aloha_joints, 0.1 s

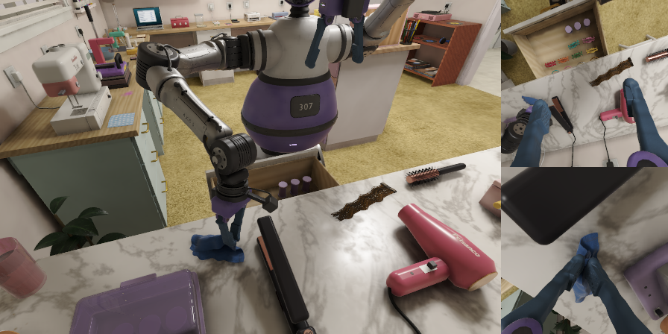R joints 102 42 -119 76 93 -67 -11, 614 -360 220, 17 -12 -98, 69 -70 20, 2. L joints 130 -5 -99 62 -49 99 -113, 439 -72 537, 0 0 -100, 0 100 0, 100. Torso joints 130. Camera 971 -383 694, -78 16 -61, 23 97 -3
[2.268, -0.088, -1.723, 1.081, -0.859, 1.720, -1.970, 1.00, 1.773, 0.731, -2.080, 1.321, 1.615, -1.175, -0.200, 0.02, 0.130]

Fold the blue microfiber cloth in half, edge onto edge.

[2.268, -0.088, -1.723, 1.081, -0.860, 1.719, -1.970, 1.00, 1.812, 0.755, -2.114, 1.442, 1.499, -1.148, -0.097, 0.02, 0.130]
